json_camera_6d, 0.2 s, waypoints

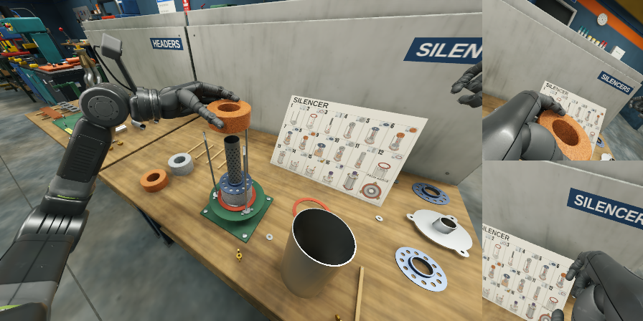R 423 -122 334, -31 56 77, 54 -56 62, 28, tips 16 17 107, 16 77 107, 6 43 74, -10 40 66, -22 39 60. L -32 -112 369, 92 39 2, -29 72 -63, 87, tips 14 5 125, 21 -89 127, 3 -104 126, -13 -101 121, -28 -94 107. Base. Head 14 30. Camera 508, -4 -77 -64
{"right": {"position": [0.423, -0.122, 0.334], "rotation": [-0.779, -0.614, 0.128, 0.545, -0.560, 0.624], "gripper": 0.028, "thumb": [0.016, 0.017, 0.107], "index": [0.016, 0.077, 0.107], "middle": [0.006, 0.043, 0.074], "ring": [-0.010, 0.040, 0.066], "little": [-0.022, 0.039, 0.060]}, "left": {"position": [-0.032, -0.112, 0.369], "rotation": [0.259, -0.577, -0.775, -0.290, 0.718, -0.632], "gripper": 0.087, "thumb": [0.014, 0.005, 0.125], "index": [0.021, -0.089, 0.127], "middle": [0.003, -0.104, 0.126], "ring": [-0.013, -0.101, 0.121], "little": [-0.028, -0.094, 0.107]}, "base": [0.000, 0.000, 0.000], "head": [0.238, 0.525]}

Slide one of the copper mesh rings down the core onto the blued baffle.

{"right": {"position": [0.424, -0.122, 0.334], "rotation": [-0.779, -0.614, 0.128, 0.545, -0.560, 0.624], "gripper": 0.029, "thumb": [0.016, 0.016, 0.107], "index": [0.016, 0.077, 0.107], "middle": [0.006, 0.043, 0.074], "ring": [-0.010, 0.040, 0.066], "little": [-0.021, 0.039, 0.060]}, "left": {"position": [-0.031, -0.101, 0.375], "rotation": [0.234, -0.583, -0.778, -0.286, 0.724, -0.628], "gripper": 0.072, "thumb": [0.014, -0.017, 0.128], "index": [0.019, -0.087, 0.127], "middle": [0.005, -0.087, 0.126], "ring": [-0.010, -0.092, 0.123], "little": [-0.028, -0.094, 0.108]}, "base": [0.000, 0.000, 0.000], "head": [0.238, 0.525]}
